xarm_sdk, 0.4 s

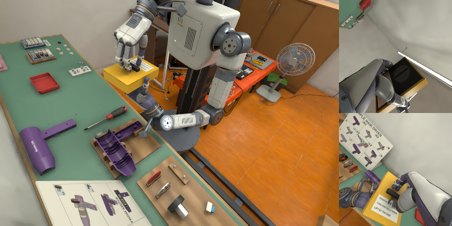R 501 116 1108, 5 0 -100, 98 21 5, 32, tips 15 23 124, 24 70 125, 6 70 125, -10 40 66, -22 39 60. L 506 118 1070, 6 -10 99, -32 94 12, 96, tips 15 10 123, 21 -109 122, 4 -105 126, -13 -103 122, -28 -101 104. Base. Camera 757 511 1399, -53 -43 -73, -73 66 14
right.set_servo_cartesian([500.6, 115.6, 1107.9, 177.0, 0.5, 102.3])
right.set_gripper_position(287)
right.move_thumb(15.1, 22.5, 124.3)
right.move_index(23.6, 69.9, 125.2)
right.move_middle(6.4, 69.9, 125.1)
right.move_ring(-9.8, 39.9, 66.3)
right.move_little(-21.5, 39.1, 59.9)
left.set_servo_cartesian([505.7, 118.2, 1069.8, 6.8, 1.2, 19.1])
left.set_gripper_position(850)
left.move_thumb(14.9, 9.9, 123.1)
left.move_index(20.7, -109.1, 122.4)
left.move_middle(3.9, -104.8, 125.8)
left.move_ring(-13.1, -103.2, 122.0)
left.move_little(-27.7, -100.7, 104.3)
base.move(0.0, 0.0, 0.0)

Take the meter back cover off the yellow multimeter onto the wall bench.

right.set_servo_cartesian([500.4, 115.7, 1107.2, 176.9, 0.6, 102.4])
right.set_gripper_position(160)
right.move_thumb(15.1, 28.8, 124.4)
right.move_index(23.6, 62.8, 125.1)
right.move_middle(6.4, 61.0, 125.1)
right.move_ring(-9.8, 40.0, 66.1)
right.move_little(-21.4, 39.1, 60.0)
left.set_servo_cartesian([505.3, 118.1, 1072.1, 6.8, 1.2, 19.1])
left.set_gripper_position(772)
left.move_thumb(15.4, -39.5, 123.0)
left.move_index(20.2, -71.8, 127.5)
left.move_middle(4.6, -86.8, 126.6)
left.move_ring(-12.3, -91.7, 123.9)
left.move_little(-27.9, -102.3, 104.0)
